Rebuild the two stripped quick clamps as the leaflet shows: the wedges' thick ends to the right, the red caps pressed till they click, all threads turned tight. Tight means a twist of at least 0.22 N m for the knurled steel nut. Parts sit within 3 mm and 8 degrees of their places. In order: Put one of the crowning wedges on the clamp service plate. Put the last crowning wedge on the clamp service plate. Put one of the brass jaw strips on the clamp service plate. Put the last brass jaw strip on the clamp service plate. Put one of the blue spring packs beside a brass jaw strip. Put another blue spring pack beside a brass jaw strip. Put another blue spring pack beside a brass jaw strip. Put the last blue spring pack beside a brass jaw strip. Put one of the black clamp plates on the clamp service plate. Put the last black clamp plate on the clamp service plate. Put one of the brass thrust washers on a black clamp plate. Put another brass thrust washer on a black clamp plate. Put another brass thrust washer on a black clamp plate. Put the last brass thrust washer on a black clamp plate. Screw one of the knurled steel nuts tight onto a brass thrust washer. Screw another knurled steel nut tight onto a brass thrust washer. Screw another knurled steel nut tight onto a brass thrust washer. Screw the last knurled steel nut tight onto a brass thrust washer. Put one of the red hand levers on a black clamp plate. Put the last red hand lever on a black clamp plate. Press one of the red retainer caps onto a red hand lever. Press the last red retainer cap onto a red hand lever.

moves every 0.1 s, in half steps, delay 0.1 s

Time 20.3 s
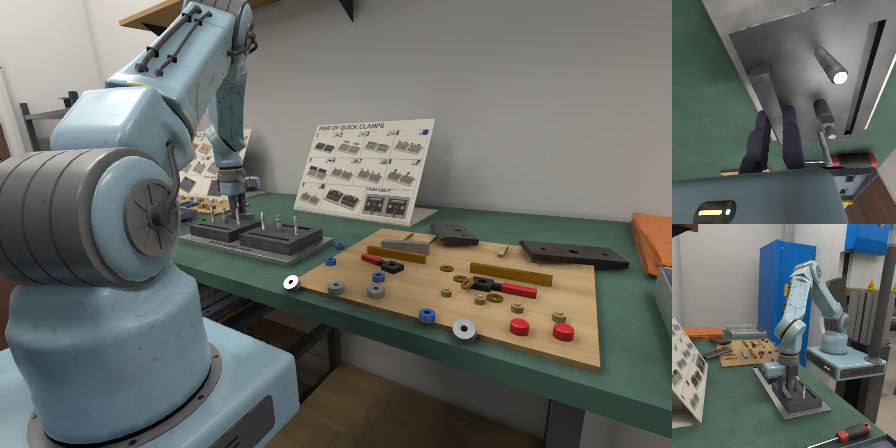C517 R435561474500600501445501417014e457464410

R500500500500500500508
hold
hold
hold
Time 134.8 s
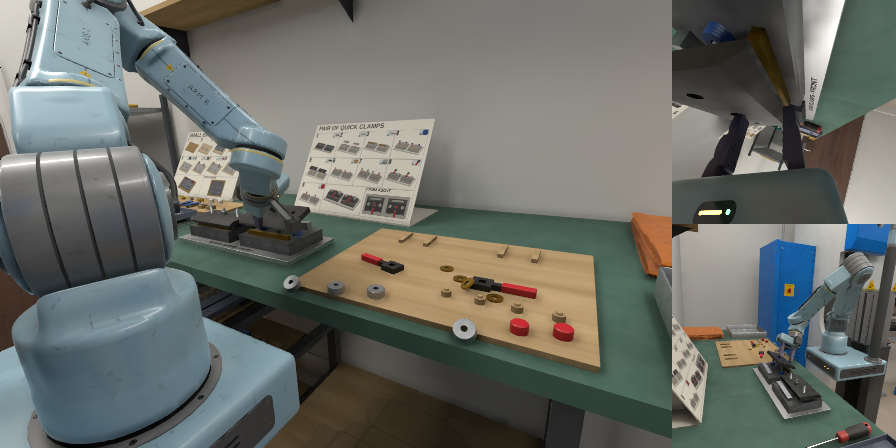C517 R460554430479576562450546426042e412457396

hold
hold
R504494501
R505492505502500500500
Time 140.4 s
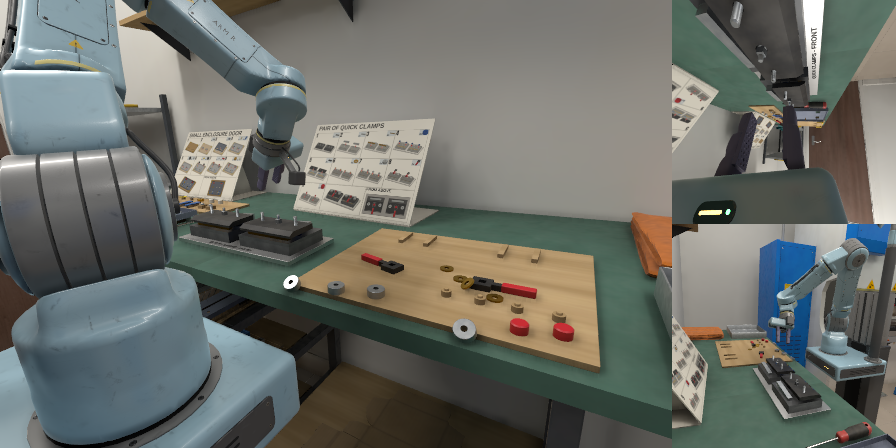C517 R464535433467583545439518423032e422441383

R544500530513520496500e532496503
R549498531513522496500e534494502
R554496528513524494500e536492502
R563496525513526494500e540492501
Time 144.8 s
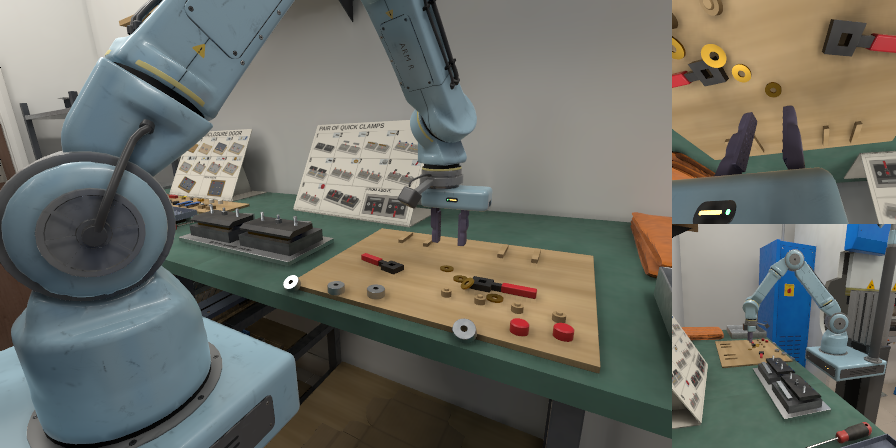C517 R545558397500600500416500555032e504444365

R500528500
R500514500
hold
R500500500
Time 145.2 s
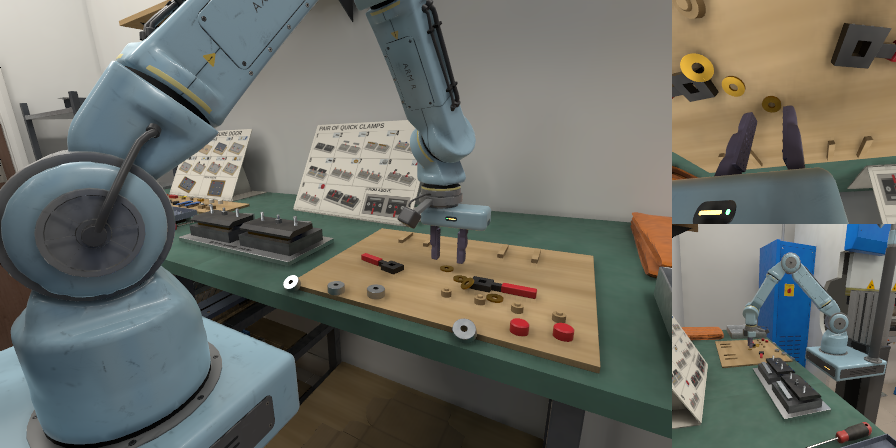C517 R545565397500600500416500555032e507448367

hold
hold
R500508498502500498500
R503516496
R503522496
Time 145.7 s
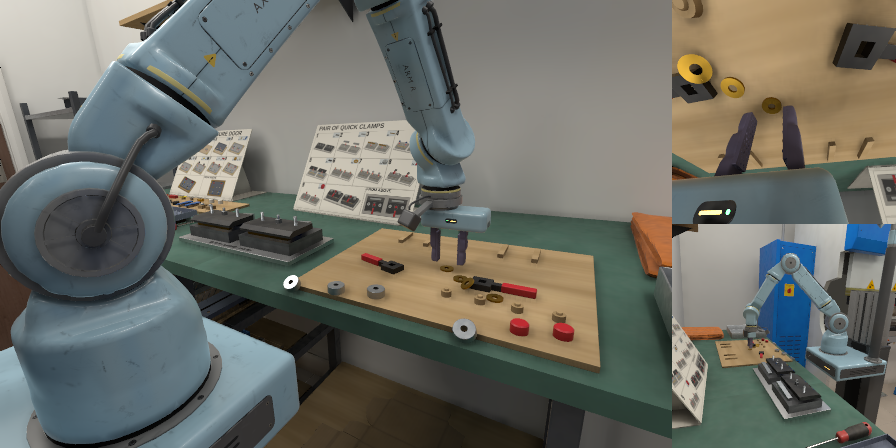C517 R545566396500600501416500555032e507448367

R500520500
R500510500
R502504498
hold
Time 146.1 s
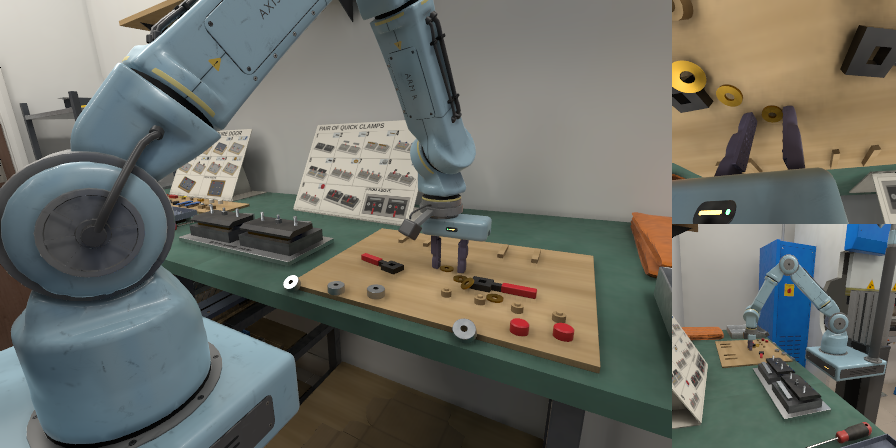C517 R545569396501600501416500555032e509450368

R502502498500502500490
R500502500500502500490
R500502500500500500486
hold
hold
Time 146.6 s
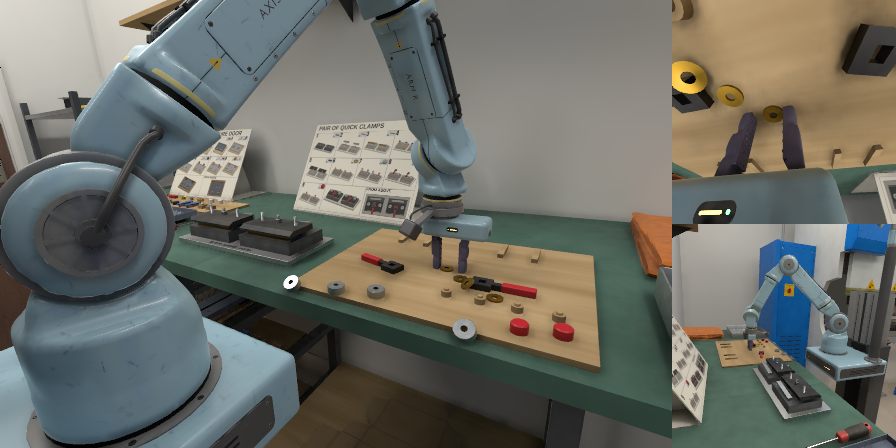C517 R546569396501600501417500555032e509450368

hold
hold
hold
hold
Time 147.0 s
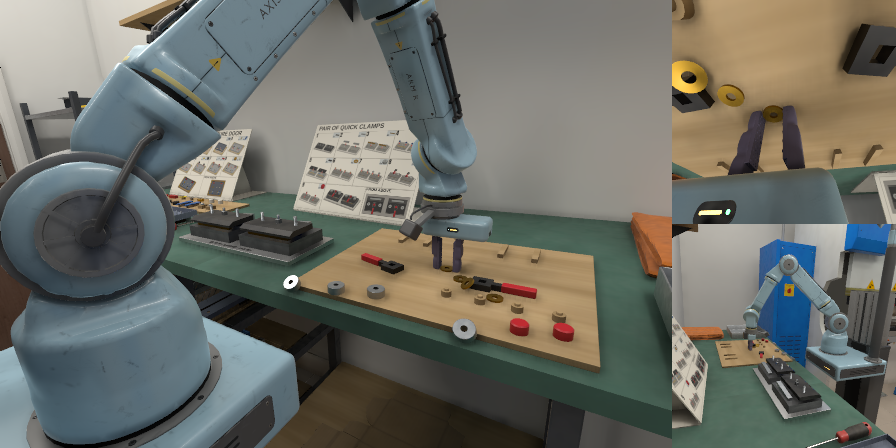C517 R546569396501600501417500555022e509450368

R500502500500500500494
hold
hold
R500484500
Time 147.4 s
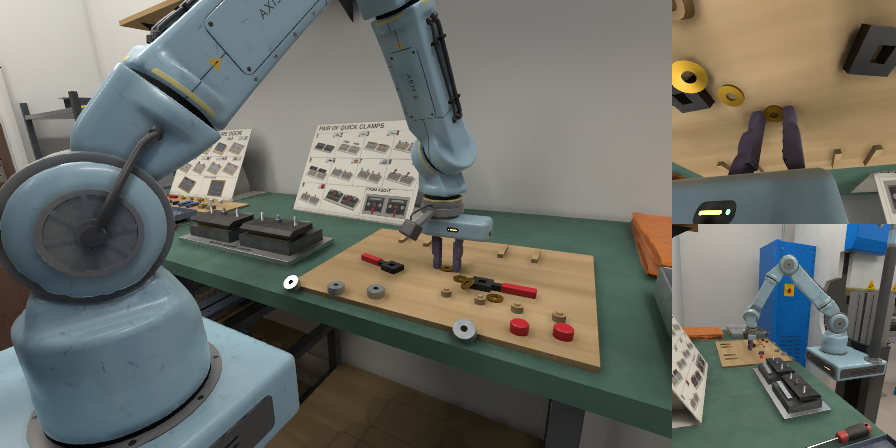C517 R546569396501600501417500555022e509450368

R498462500
R496434501
R489416506
R468416521
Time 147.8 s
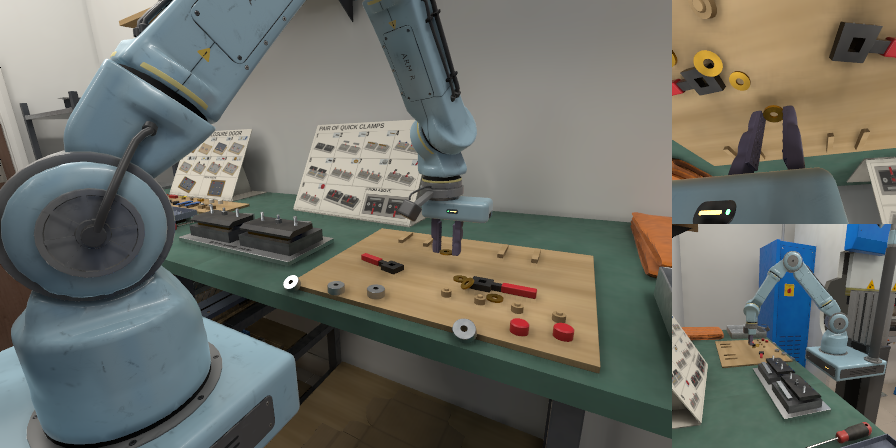C517 R545559396501600501417500555022e505445365

R445428535
R425456546
R412480554
R409494555500500502500
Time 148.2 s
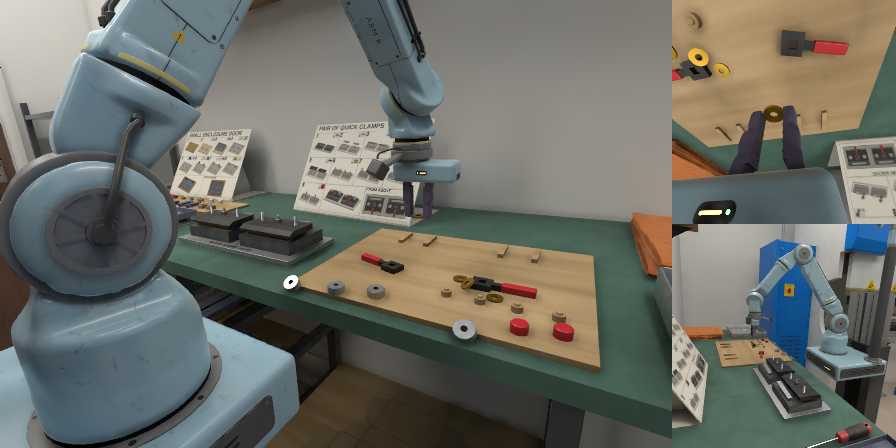C517 R532546404501600501417501555022e492437363

R409498555
R409498555
R407500557
R411498556
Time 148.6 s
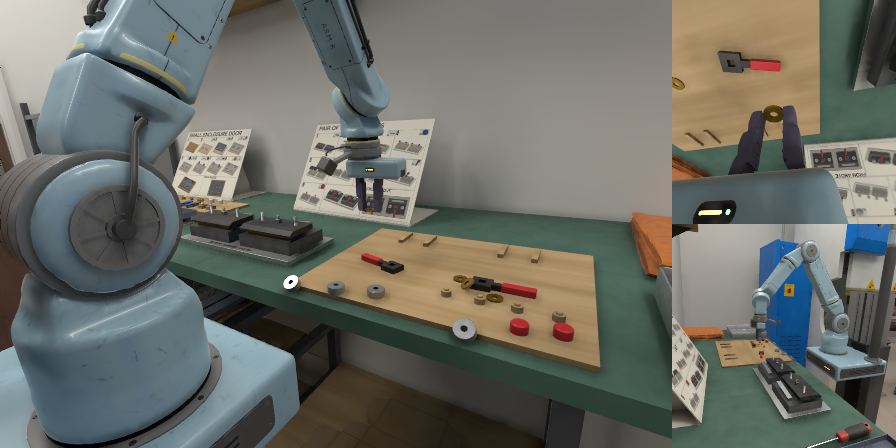C517 R512545417501600500417500555022e482435369

R411498556
R407498557
R407498557
R407498555
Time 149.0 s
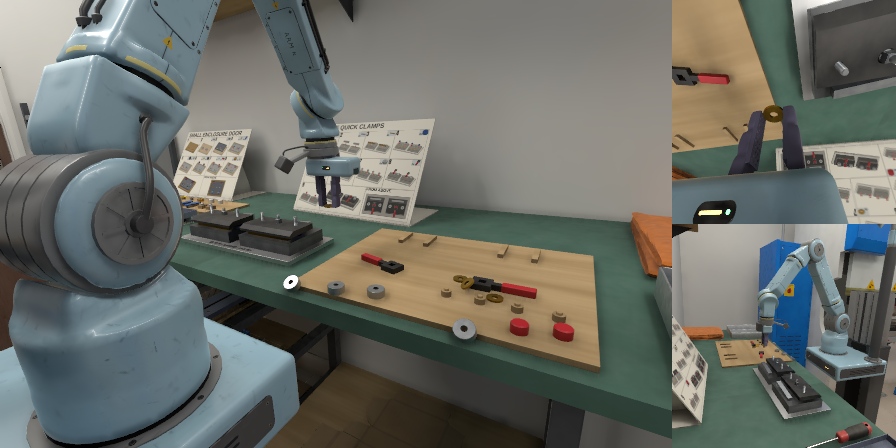C517 R493545429501600501417500555022e472435375

R407498555
R407500557
R409500555
R407498555
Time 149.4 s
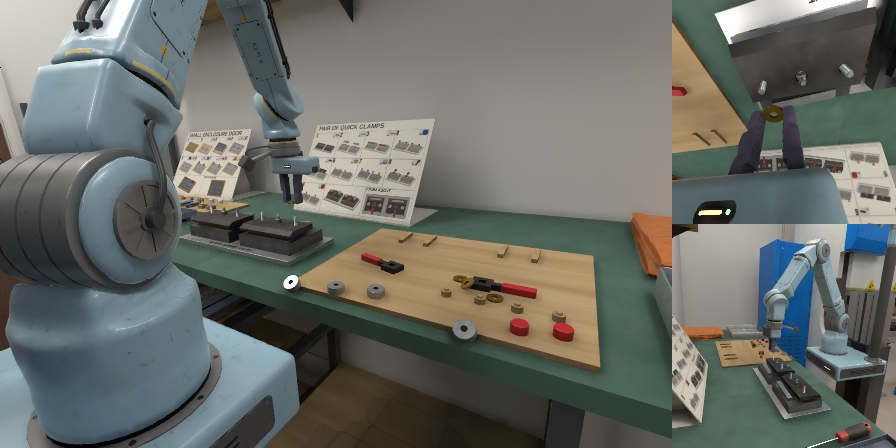C517 R473545441501600500417501555022e463437381

R409498555
R407498557
R409498555
R410498553
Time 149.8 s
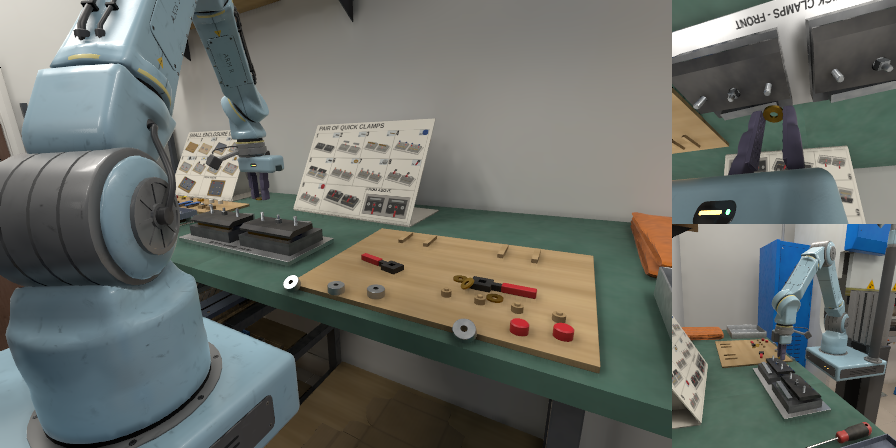C517 R453544453501600500417501555022e453441389

R410498553
R407498555
R409498555
R412500554
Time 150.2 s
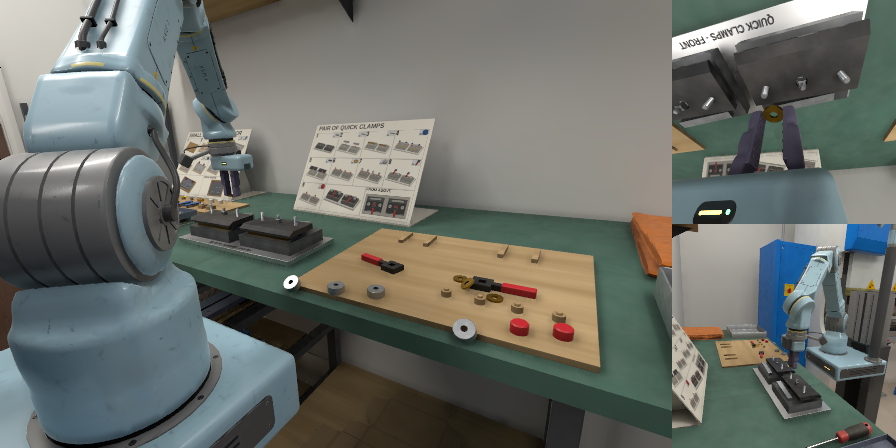C517 R433544465501600500417501555022e443447396

R421502549
R441508537
R466512521
R486508510
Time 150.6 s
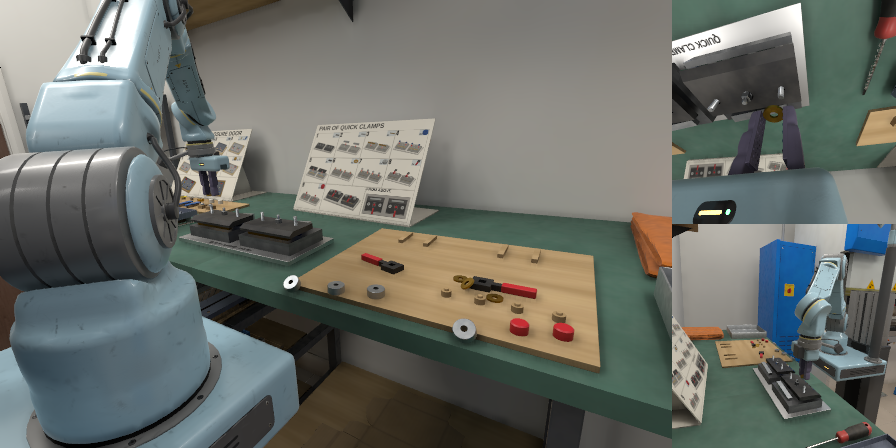C517 R418545475501600500417501555022e433456403

hold
hold
hold
R502514498498500502500
R503526496
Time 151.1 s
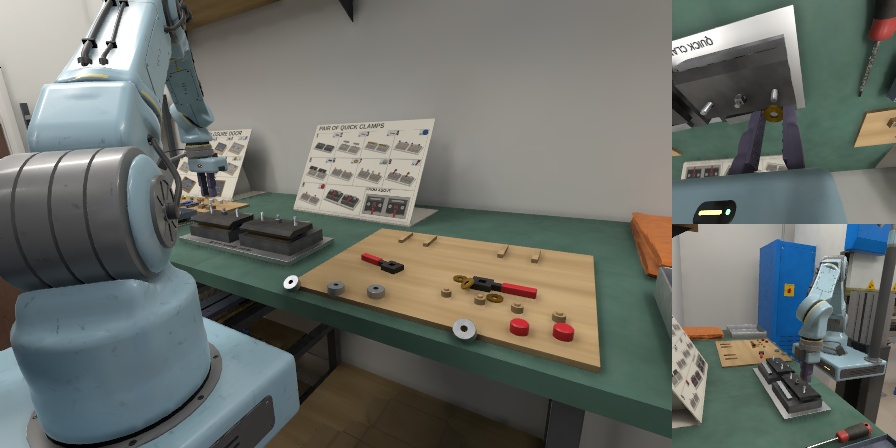C517 R417545475501600501417500555022e432458404

R502528498
R500522500
R500524500
R500528498
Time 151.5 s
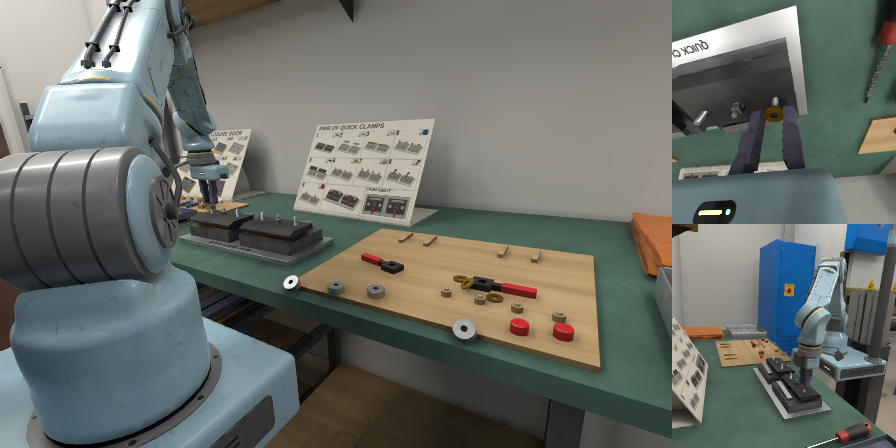C517 R417551475500600500417500555022e433460405

R500524498
R500518500
R500512500498502500500
hold
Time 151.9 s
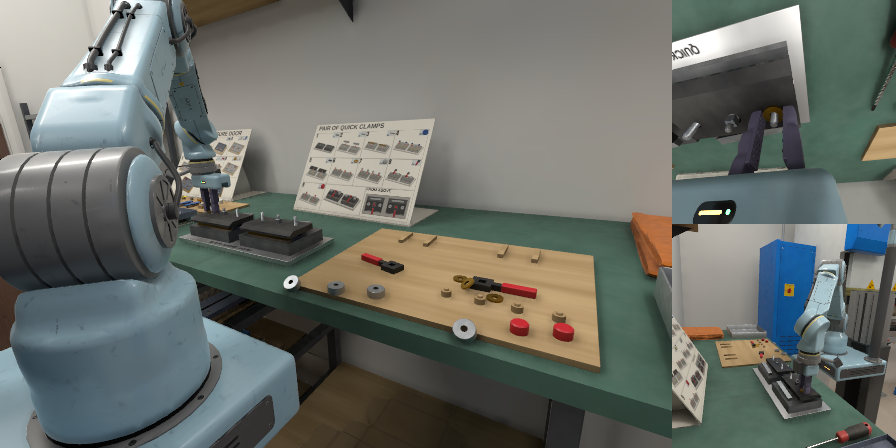C517 R417556475500600500417500555022e432462407

R500502500500500500500
hold
hold
R500502500500500500510
R500502500500500500509
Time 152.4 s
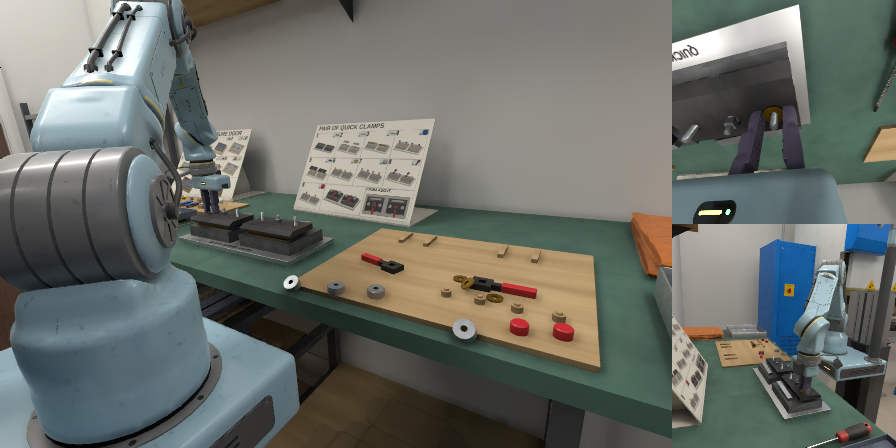C517 R417556475501600499417501556022e432462407

hold
hold
hold
hold
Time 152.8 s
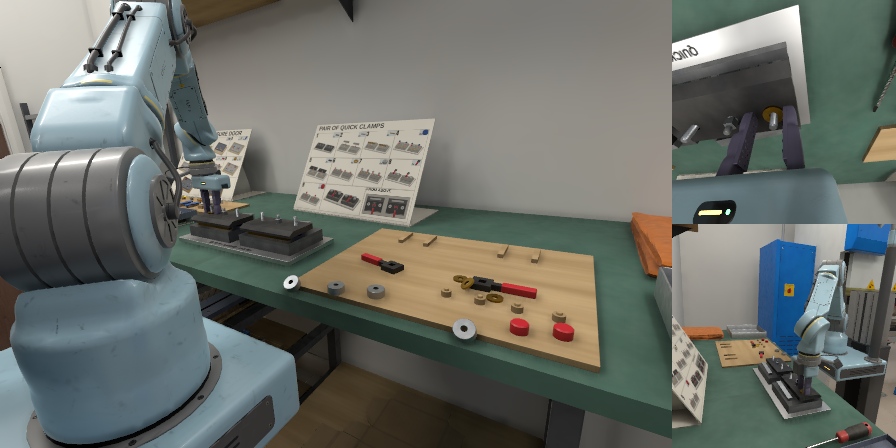C517 R417556475501600499417501556031e432462407

hold
hold
R500486500
R502470500
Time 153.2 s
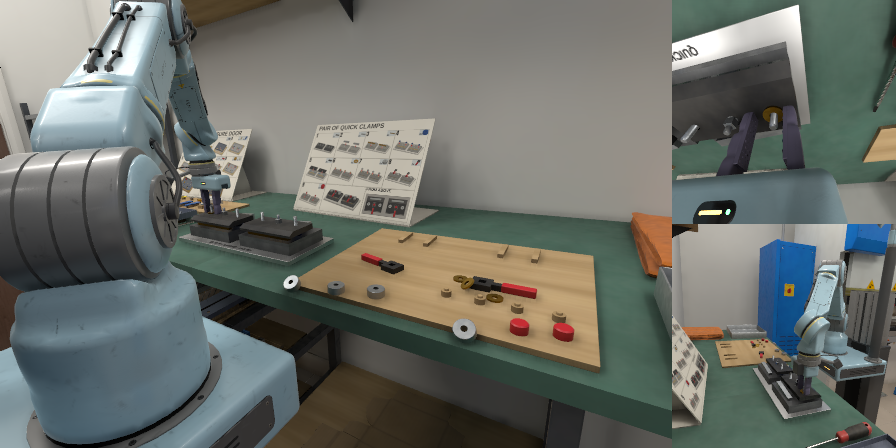C517 R417556475501600499417501556031e432462407

R516450491500496500500
R535442476500494500500
R558460459500490500500
R578484446500486500500
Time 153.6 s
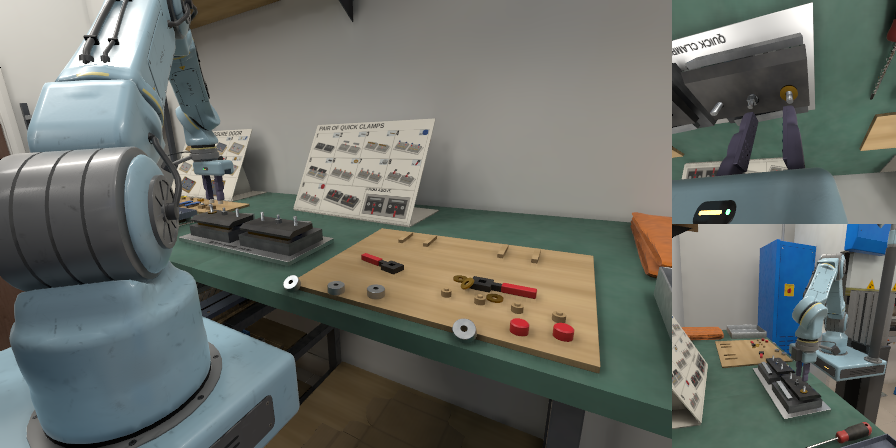C517 R422546471501600500415501553031e435456403

R590498438500484500500
R590500436500484500500
R586500438500486500500
R587500440500486500500
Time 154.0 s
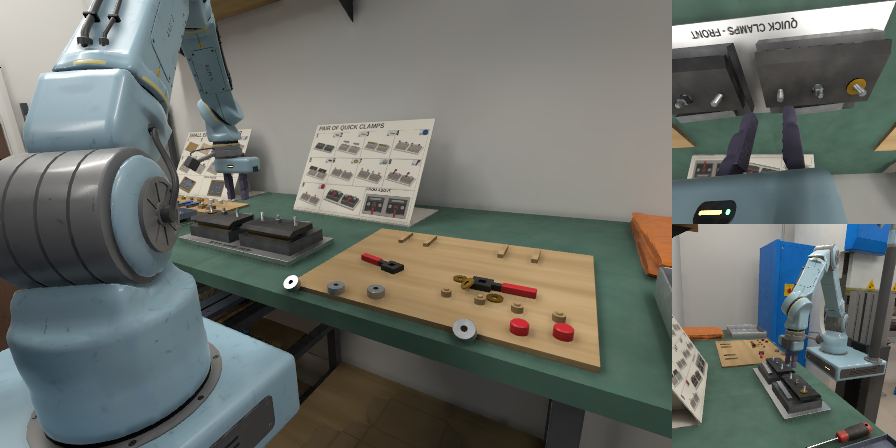C517 R441545458500600500410500543031e446446394

R590500438500484500500
R590500438498484500500
R587500440498484500500
R588500438500484498500
